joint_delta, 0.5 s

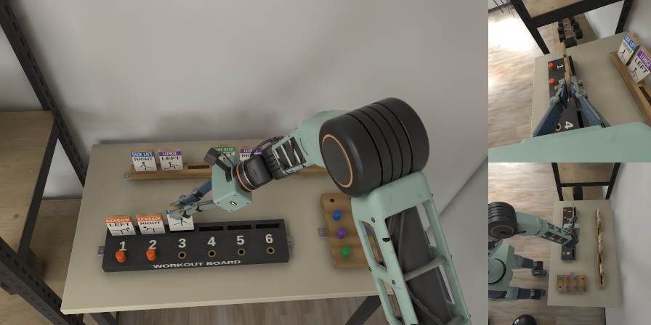R joints -24 43 -8 107 -95 -52 -141, 488 361 949, 1 77 -63, 100 -1 0, 9. Torso joints 397. Base. Camera 8 281 1757, 60 -8 -80, -8 -100 3

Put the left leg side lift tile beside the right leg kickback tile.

R505521505495512503479491 B500500500
